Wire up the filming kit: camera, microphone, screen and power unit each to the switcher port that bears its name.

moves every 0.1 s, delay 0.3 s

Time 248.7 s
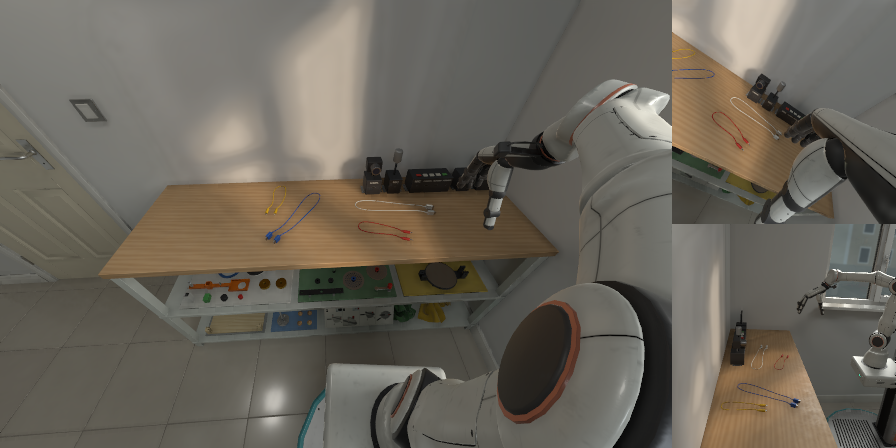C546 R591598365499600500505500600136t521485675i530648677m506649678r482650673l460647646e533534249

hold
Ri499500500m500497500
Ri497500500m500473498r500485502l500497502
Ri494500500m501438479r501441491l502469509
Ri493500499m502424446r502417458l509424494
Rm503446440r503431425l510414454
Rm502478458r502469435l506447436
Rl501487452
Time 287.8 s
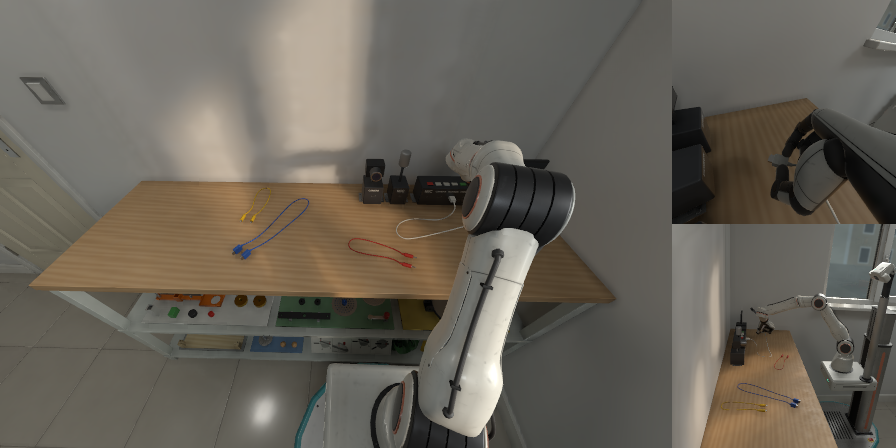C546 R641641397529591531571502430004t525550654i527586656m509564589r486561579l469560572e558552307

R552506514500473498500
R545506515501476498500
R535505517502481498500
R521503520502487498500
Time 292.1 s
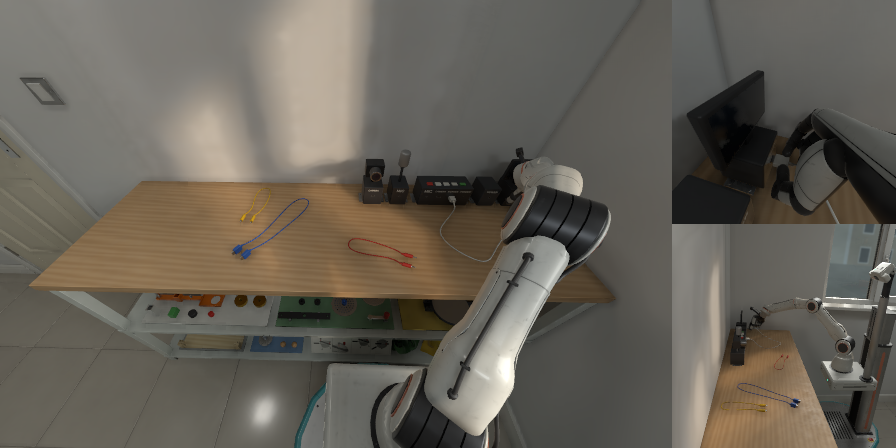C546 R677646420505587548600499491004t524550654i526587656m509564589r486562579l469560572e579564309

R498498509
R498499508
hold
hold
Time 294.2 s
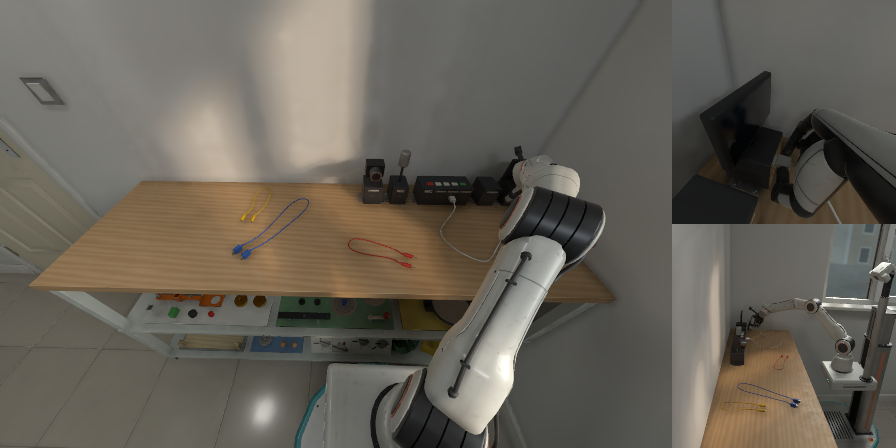C546 R677646422504588547600499493009t523546654i526590656m509564589r486562579l469560572e580565310

Rt501498501i499500500m500497510r500497508l500498506
Rt500498501m500498510r500498505l502497505
Rm500500508r500498509l501499507
R499497498i500499500r500499507l501499506
R499493498r500499506l500501504
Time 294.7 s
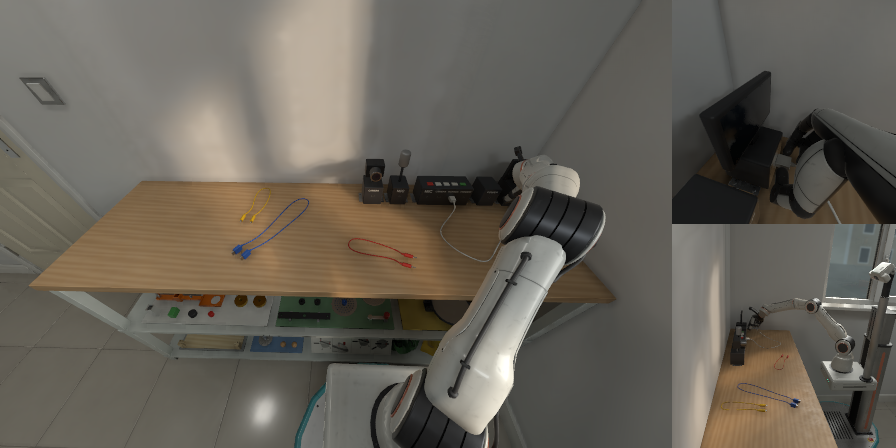C546 R677646422504588547600499493010t524545654i525590656m509562597r486560583l469557576e580565310

R499490495m500500502l501500502
R499488491
R499487483
R498484473r500500501l500500501
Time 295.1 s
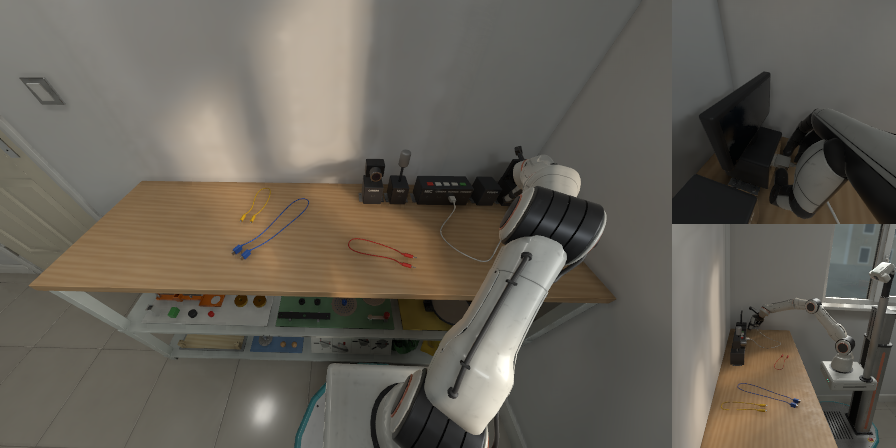C546 R676645422504588547600499493011t524543655i525590656m509562604r486558592l469556583e579565309

R498486475
R499492486
hold
hold
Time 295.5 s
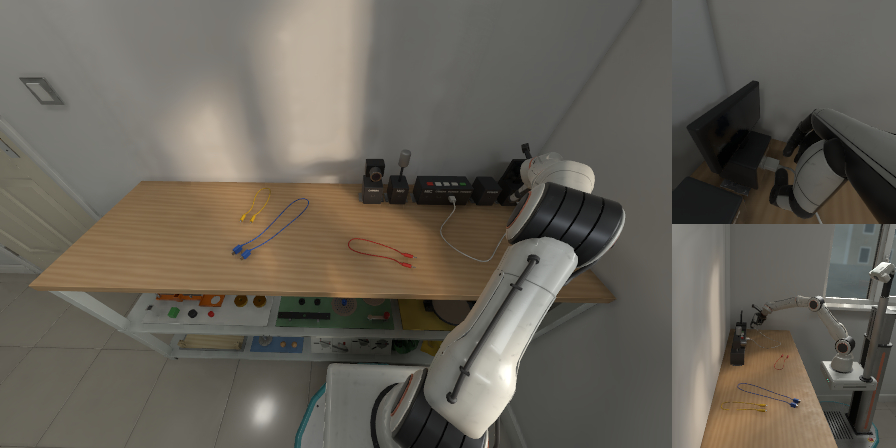C546 R676640415505588547600498493011t524543655i525590656m509561605r486557593l470555584e577559304

hold
B500503500
B500512500
B500525500
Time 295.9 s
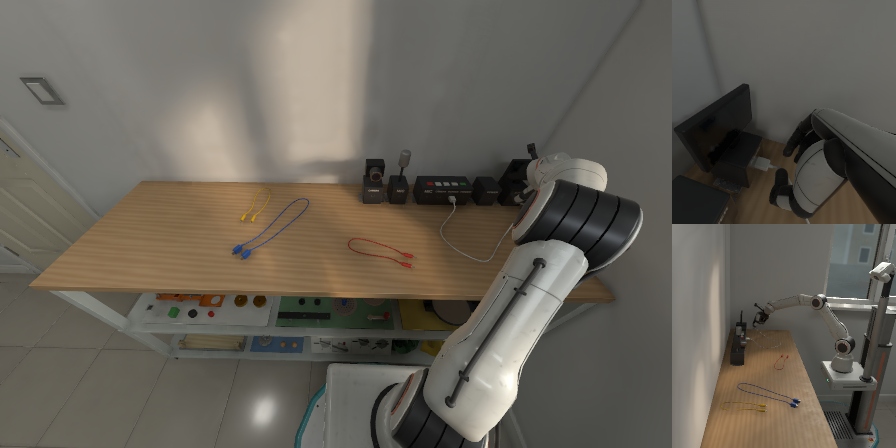C546 R676638411504588547600499493011t524543655i525590656m509561605r486557594l470555585e576557302

B500538500
B500549500
B499557500
B499561500
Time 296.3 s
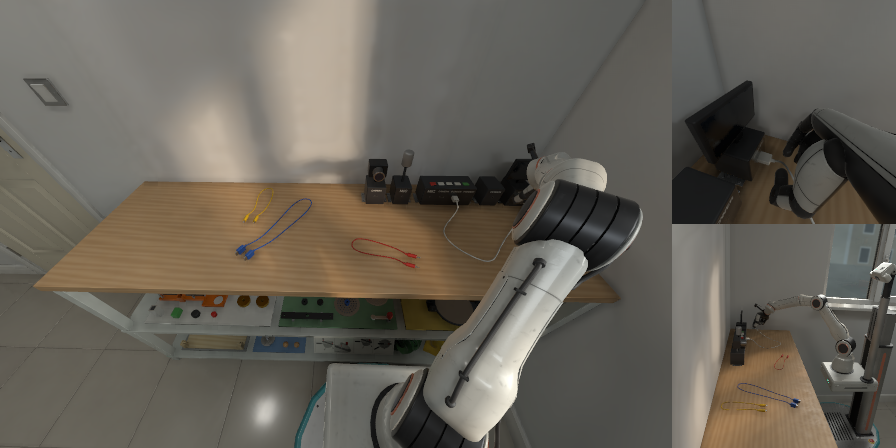C546 R676639411504588547600499494011t524543655i525590656m509561605r486557594l470555585e575557302

B500562500
B500561500
B499556501
B499549501
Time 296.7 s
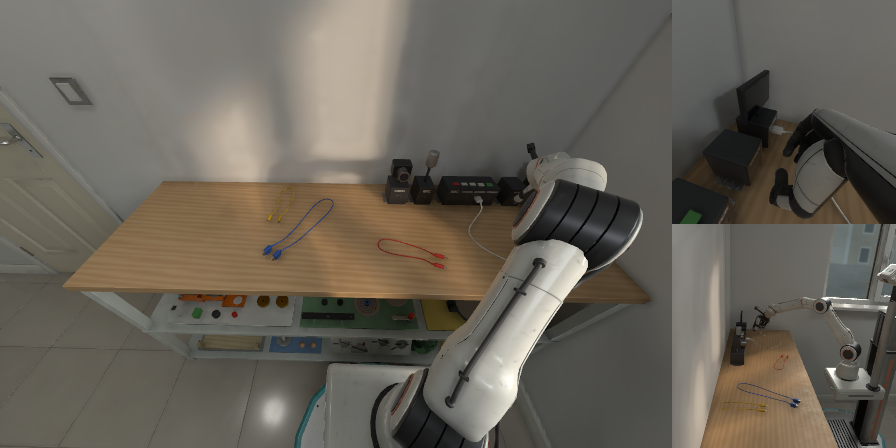C546 R676638412504588547600499494011t524543655i525590656m509561605r486557594l470555585e576557302

B500539500
B500528500
B500515500
hold
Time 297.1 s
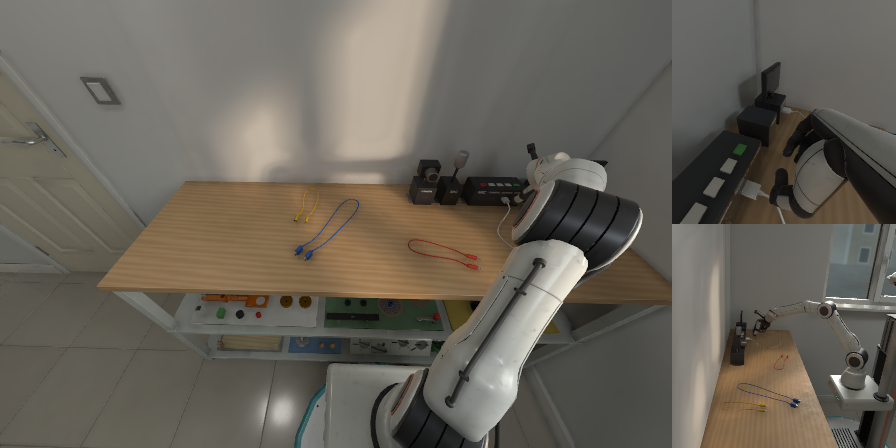C546 R676638411505588547600498493011t524543655i525590656m509561605r486557594l470555585e577557302

hold
hold
hold
R496498498500499500500
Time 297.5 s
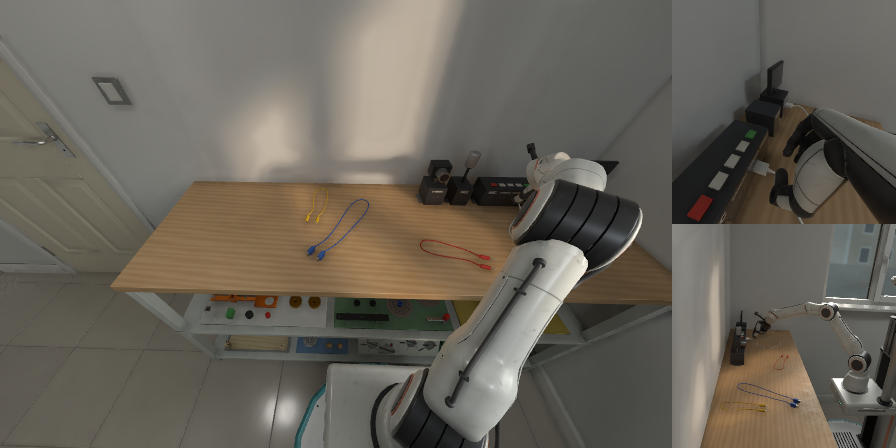C546 R676638411505588547600498493011t524543655i525590656m509561605r486557594l470555585e577557302

R482498495500492500500
R467498492501485500500
R461498491501483500500
R462499491500483500500
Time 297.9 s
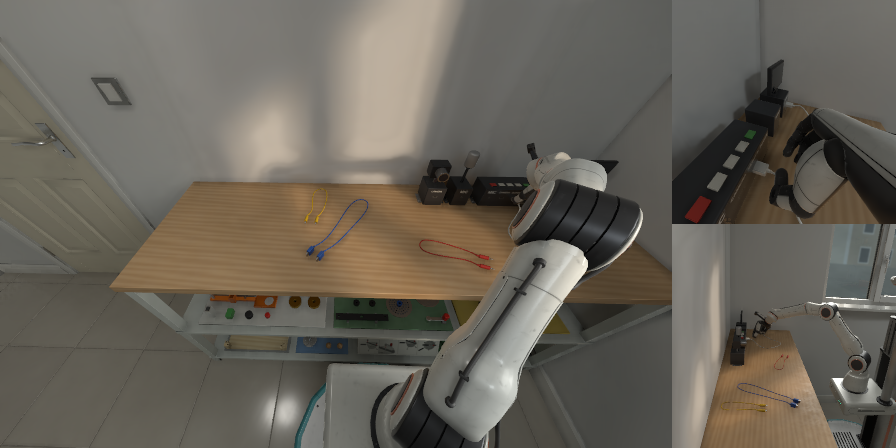C546 R676638411504588547600499494011t524543655i525590656m509561605r486557594l470555585e576557302

R466499492500485501500
R470499493500487501500
R473499494500487501500
R474499494500488501500
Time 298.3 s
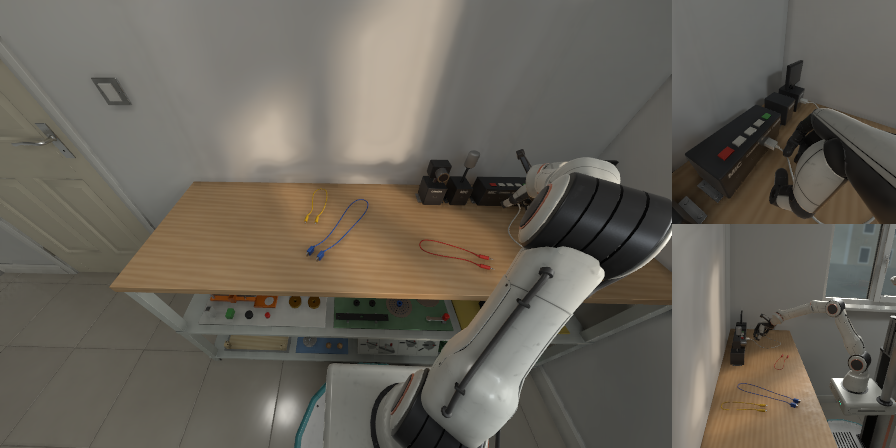C546 R660638408494588547599498517011t524543655i525590656m509561606r486557594l470555585e570549294

R475499494501488502500
R474498495501488502500
R473499495500488501500
R471499495500487501500
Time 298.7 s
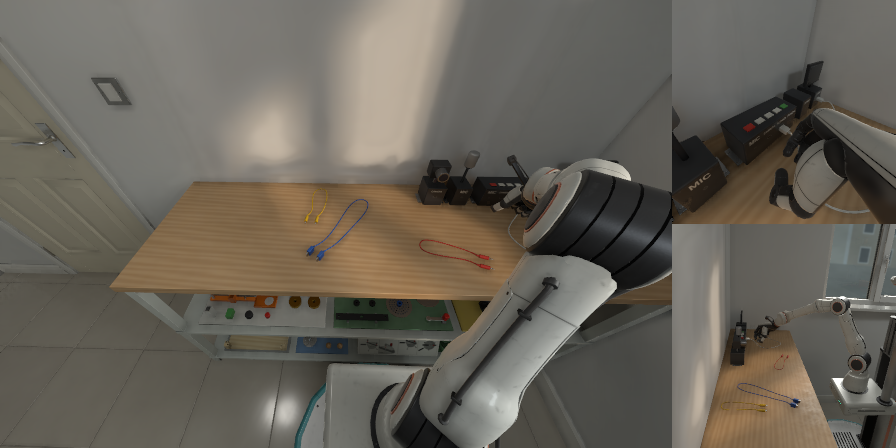C546 R648638406485588545594498535011t524543655i525590656m509561606r486557594l470555585e566545289

R466499495500485501500
R461498495501482501500
R452499497501479501500
R446499499500476502500
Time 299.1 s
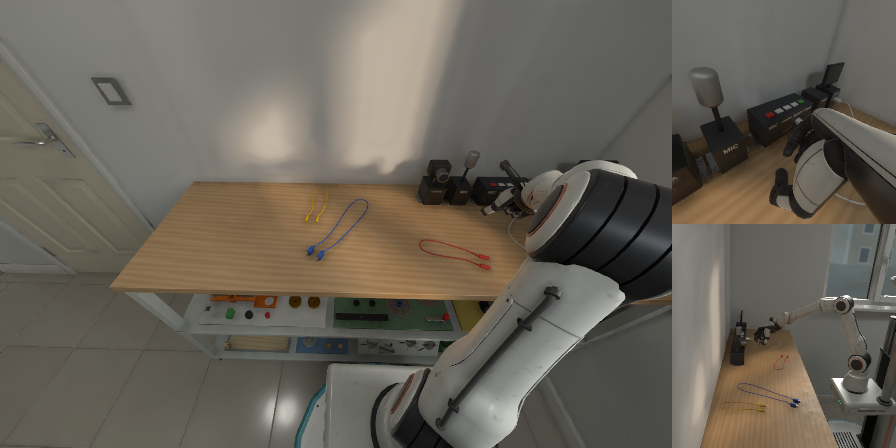C546 R636638404477588541586499551011t524543655i525590656m509561606r486557594l470555585e563542285

R441499500500474502500
R439499501500473502500
R438499502500472502500
R437500503500472502500
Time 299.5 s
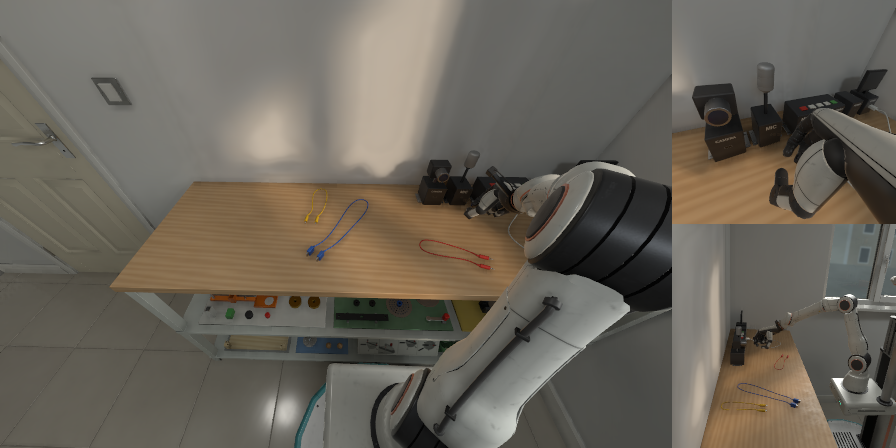C546 R616638402465588533567499574011t524543655i525590656m509561606r486557594l470555585e559540282

R438500502500473502500
R437499502499473502500
R437499503499473502500
R436500503500473502500
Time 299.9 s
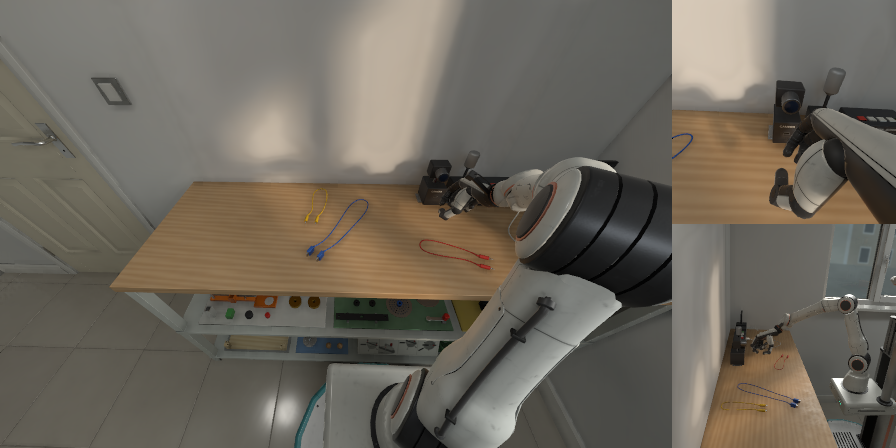C546 R589638403455588516533499595011t524543655i525590656m509561606r486557594l470555585e557540283

R436500502500473502500
R436499503499473502500
R436500504499473502500
R435501505499473502500
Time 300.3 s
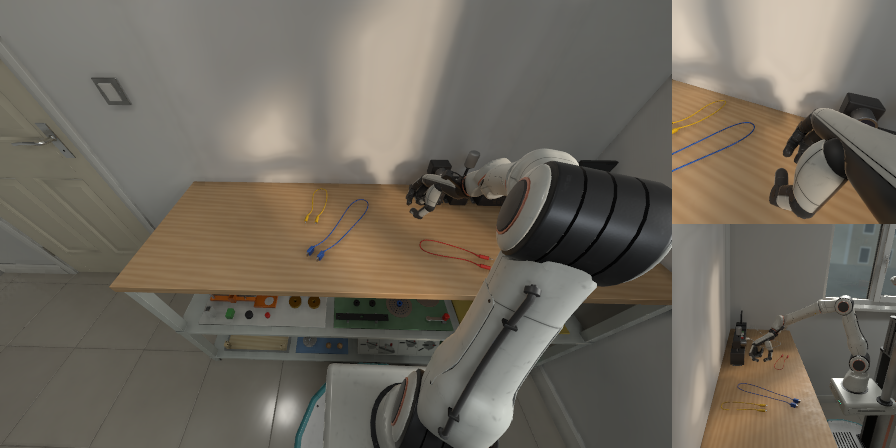C546 R561638403452588496493500600011t524543655i525590656m509561606r486557594l470555585e555542289

R436503507499473502500
R435504509499473502500
R435505512499473502500
R435505513499474501500
